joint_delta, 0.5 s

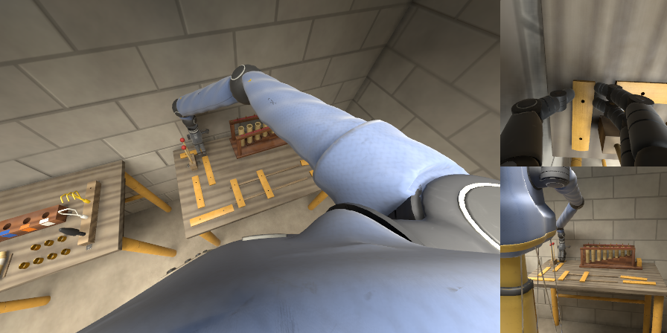R joints 79 -5 -124 49 -57 11 -33, 882 107 24, 1 0 -100, -100 -6 -1, 32, tips 0 -27 176, 15 27 178, -15 27 178. Torso joints 908. Base. Head -16 58. Camera 125 -20 929, 50 -14 -85, -28 -96 0

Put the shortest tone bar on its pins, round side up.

R511566504563511481487476t500511497i500492498m500491497
